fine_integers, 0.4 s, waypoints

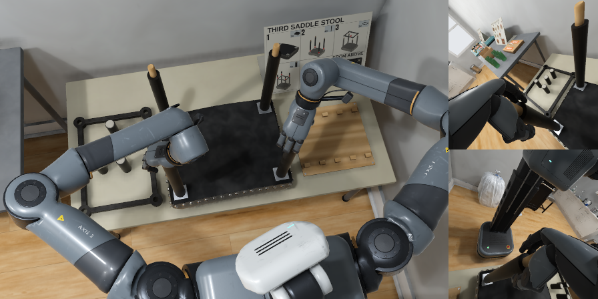R 441 -185 464, 7 -6 -100, -78 62 -9, 46, tips 17 16 123, 26 78 125, 6 79 125, -15 78 121. L 444 183 462, -3 -12 -99, -36 -93 12, 47, tips 16 -15 124, 26 -79 125, 6 -79 125, -15 -78 121. Base. Camera 55 98 1550, 34 -6 -94, -19 -98 0
44066,-18496,46449,-13531,27927,-1323,4639,1657,1562,12339,2638,7818,12498,560,7885,12462,-1539,7842,12145,44361,18279,46172,29719,-5498,-152,4738,1648,-1508,12362,2643,-7868,12510,560,-7924,12492,-1536,-7789,12058,0,0,0

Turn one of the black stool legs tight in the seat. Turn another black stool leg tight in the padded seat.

44244,-18553,46502,-24568,18419,-914,4665,1673,1480,12336,2595,7864,12497,560,7852,12460,-1550,7857,12141,44331,18556,46163,29034,8774,585,4673,1651,-1533,12365,2643,-7768,12510,560,-7852,12515,-1540,-7817,12054,7,0,-3
